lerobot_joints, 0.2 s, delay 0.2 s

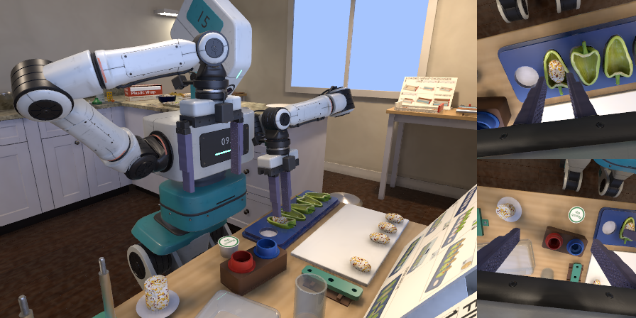R joints 152 48 -110 113 -43 100 -118, 309 -208 231, 0 0 -100, 0 100 0, 128. L joints 111 23 -91 124 -76 86 -81, 317 44 62, 12 -1 -99, 3 100 0, 36. Torso joints 206. Base. Camera 777 -646 466, -64 71 -29, 74 67 -1
{"right_j1.pos": 151.5, "right_j2.pos": 48.3, "right_j3.pos": -110.1, "right_j4.pos": 113.4, "right_j5.pos": -43.2, "right_j6.pos": 100.5, "right_j7.pos": -117.8, "right_grip.pos": 100, "left_j1.pos": 111.4, "left_j2.pos": 23.0, "left_j3.pos": -90.9, "left_j4.pos": 124.5, "left_j5.pos": -76.1, "left_j6.pos": 85.9, "left_j7.pos": -80.5, "left_grip.pos": 28, "t1.pos": 205.8, "forward.pos": 0.0, "left.pos": 0.0, "turn_left.pos": 0.0}

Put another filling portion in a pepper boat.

{"right_j1.pos": 151.5, "right_j2.pos": 48.4, "right_j3.pos": -110.2, "right_j4.pos": 113.4, "right_j5.pos": -43.3, "right_j6.pos": 100.4, "right_j7.pos": -117.8, "right_grip.pos": 100, "left_j1.pos": 108.5, "left_j2.pos": 18.2, "left_j3.pos": -92.3, "left_j4.pos": 99.1, "left_j5.pos": -73.8, "left_j6.pos": 90.5, "left_j7.pos": -104.1, "left_grip.pos": 28, "t1.pos": 206.1, "forward.pos": -0.1, "left.pos": 0.0, "turn_left.pos": 0.0}
